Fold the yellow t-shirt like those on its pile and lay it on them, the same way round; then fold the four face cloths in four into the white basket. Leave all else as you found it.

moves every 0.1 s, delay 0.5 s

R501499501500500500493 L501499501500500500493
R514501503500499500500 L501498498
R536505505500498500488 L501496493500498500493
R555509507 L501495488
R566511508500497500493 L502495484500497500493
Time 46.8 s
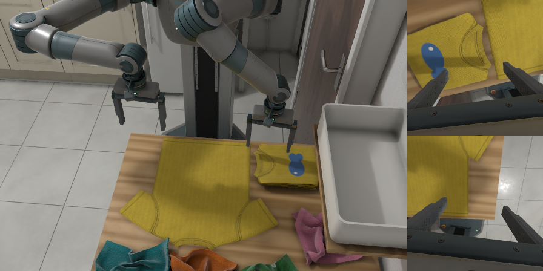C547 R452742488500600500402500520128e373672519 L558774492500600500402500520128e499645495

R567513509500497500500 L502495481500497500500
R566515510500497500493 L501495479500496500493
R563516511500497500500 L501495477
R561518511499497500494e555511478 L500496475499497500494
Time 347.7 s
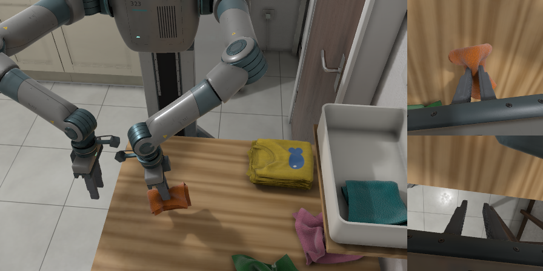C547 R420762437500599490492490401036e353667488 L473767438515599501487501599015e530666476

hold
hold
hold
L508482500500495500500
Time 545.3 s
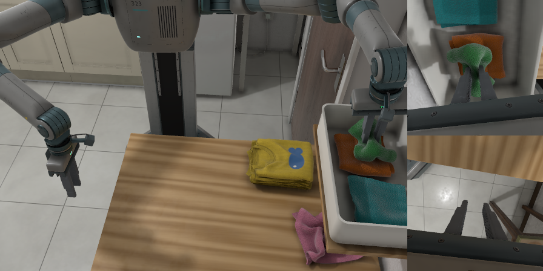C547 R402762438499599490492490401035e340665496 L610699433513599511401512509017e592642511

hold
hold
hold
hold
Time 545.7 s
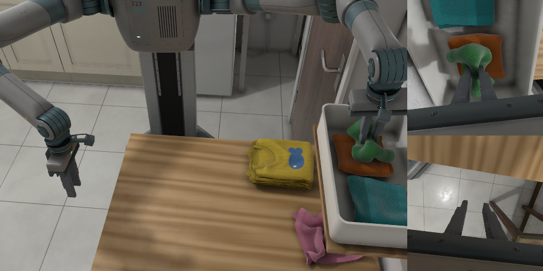C547 R402762438499599490492490401035e340665496 L609699433513599511401512509017e592642511

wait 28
L498500499500499501500
L497501498500499502500
L496502496
L496502496500500502500
L496502495500500502500
L496503496500500503500
L496503496
L496503496500499503500
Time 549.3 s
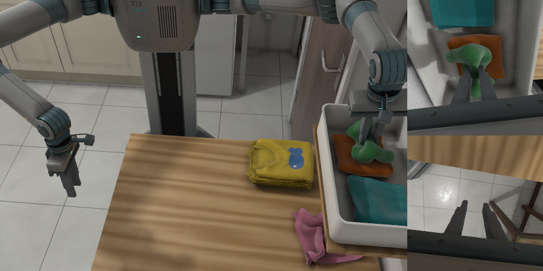C547 R402762438499599490492490401035e340665496 L608700433512599511401511509017e592642510

hold
hold
hold
hold
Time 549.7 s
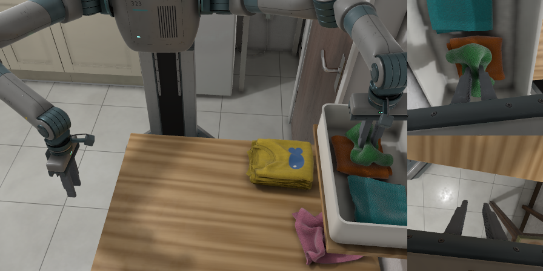C547 R402762438499599490492490401035e340665496 L608701431510599511401509509017e590644508

L501500502
L504500502
L506502503
L506502503
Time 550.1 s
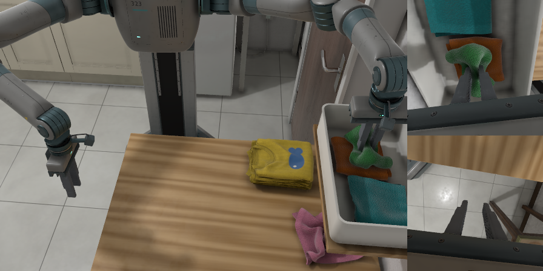C547 R402762438499599490492490401035e340665496 L607701429508599512401507509017e589645506

L506504504500500501500
L505505504
L505506504500499502500
L504507504
hold
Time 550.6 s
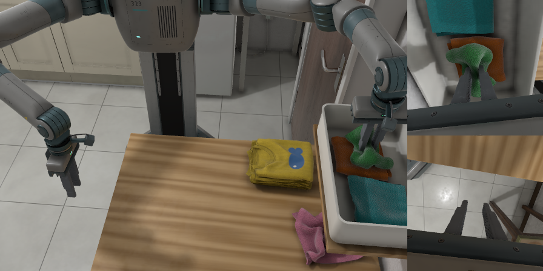C547 R402762438499599490492490401035e340665496 L608702430508599512401507509017e589645506

hold
hold
hold
hold
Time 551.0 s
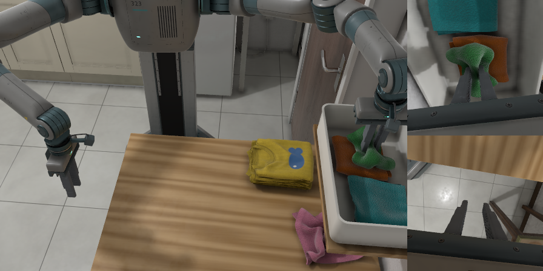C547 R402762438499599490492490401035e340665496 L610704430506599511401505509017e589646506

L500502502500500500500
hold
L499501502500500500507
L498501502
L498501502500500501510
L498502502
L497502502500500501508
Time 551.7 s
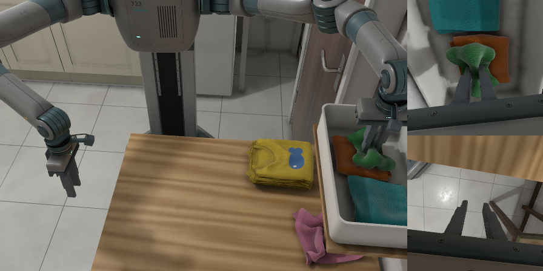C547 R402762438499599490492490401035e340665496 L611704430506599511400505509017e590647506

hold
L496502502500500500508
L496502502
L496503502500500500508
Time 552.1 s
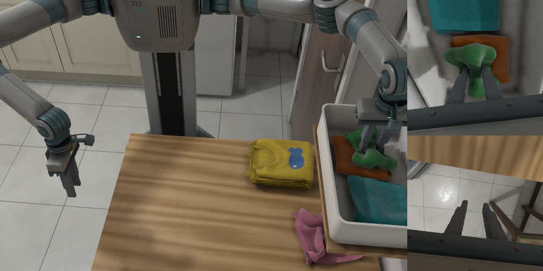C547 R402762438499599490492490401035e340665496 L611705431505599511400504509029e590647507

L497503502
L497503502500500501508
L497503502
L497503502500500501509e495500495
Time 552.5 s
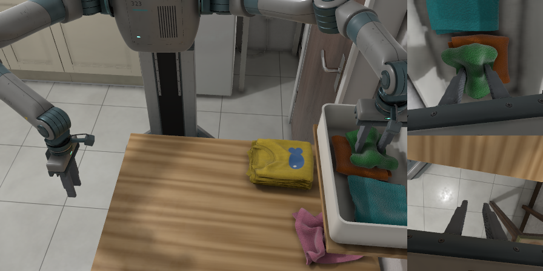C547 R402762438499599490492490401035e340665496 L610705431505599511400504509044e591648507

L497504502
L497503502500500501509
L497504502
hold
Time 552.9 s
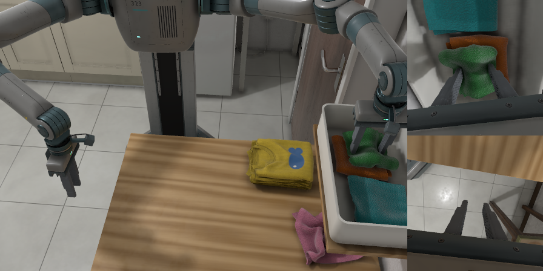C547 R402762438499599490492490401035e340665496 L610706431504599511400503508060e591648507

hold
hold
hold
hold
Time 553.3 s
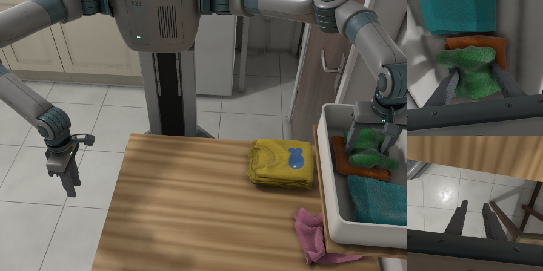C547 R402762438499599490492490401035e340666496 L609707431504599512400503508078e591648507

L499500501500501501503
L499499501500501501506
L499496501
L499494502
L499490502500500500500
L499487502
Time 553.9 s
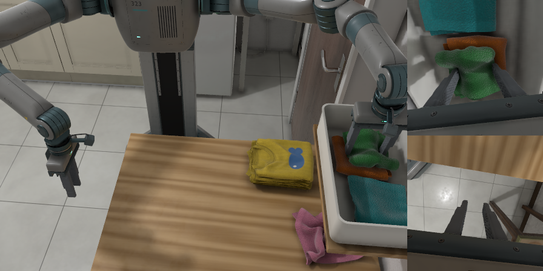C547 R402762438499599490492490401035e340666496 L609708431503599511400502508078e591648507

L498483502500500499500
L498479503
L498475503
L499474504500500499500
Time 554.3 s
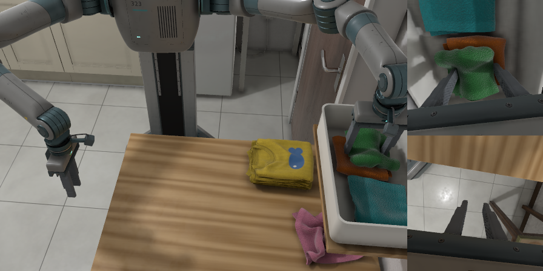C547 R402762438499599490492490401035e340666496 L609707431503599512400502509084e591648507

L499480503
hold
hold
hold
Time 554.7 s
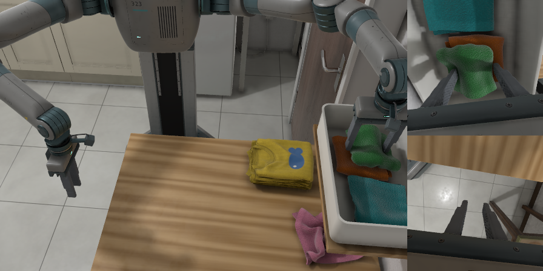C547 R402762438499599490492490401035e340666496 L609703431503599512400502509084e590646507

hold
L500504501500500500495
L502510500500500501490
L502514499
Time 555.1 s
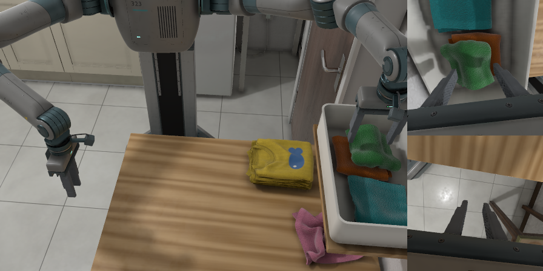C547 R402762438499599490492490401035e340665496 L609696431504599512400503509084e588643506

L502516499
L501515499500500501500
L500513500
L500512501500500501500
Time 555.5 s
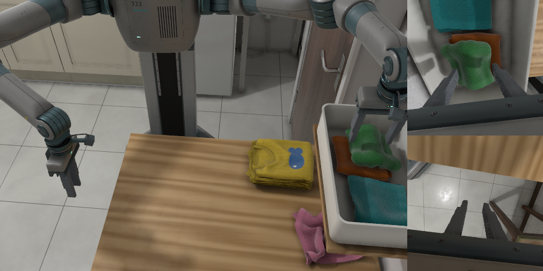C547 R402762438499599490492490401035e340665496 L609697431504599512400503509074e588643506

L499511501500500501497
L499510502
L499509502500500501500
L499506502
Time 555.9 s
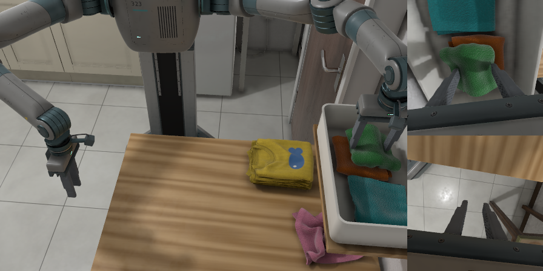C547 R402762438499599490492490401035e340666496 L610702430503599512400502509074e588646505

hold
hold
hold
hold
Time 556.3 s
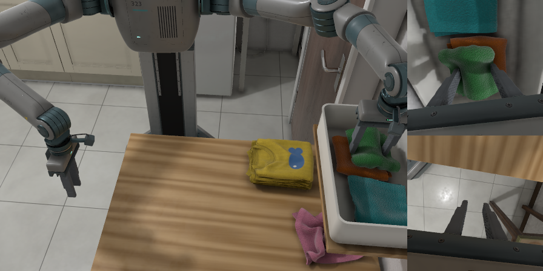C547 R402762438499599490492490401035e340665496 L610706430502599512400501509071e589649505

hold
L499498502500500500497
L499496502500500500490
L499496502500500500490
L499497502499500500494
hold
